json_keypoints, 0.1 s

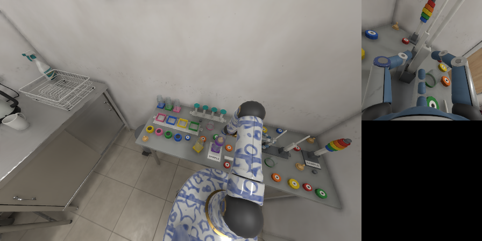R 512 -246 901, 3 -99 -10, -100 -3 1, 47, tips 0 -32 147, 27 16 147, -27 15 147. Base. Camera 10 174 1592, 56 19 -80, 32 -95 0
{"arm": {"points": [509.1, -126.8, 912.7, 545.9, -245.2, 900.5, 479.0, -247.1, 901.0], "thumb": [0.0, -31.9, 146.7], "index": [27.1, 15.8, 146.7], "middle": [-27.0, 15.4, 146.6]}, "base": [0.0, 0.0, 0.000]}

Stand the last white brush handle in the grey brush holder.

{"arm": {"points": [507.1, -108.4, 923.5, 545.2, -226.2, 906.2, 475.8, -228.2, 906.7], "thumb": [0.0, -33.0, 146.7], "index": [28.4, 16.4, 146.7], "middle": [-28.8, 16.0, 147.1]}, "base": [0.0, -0.1, 0.000]}
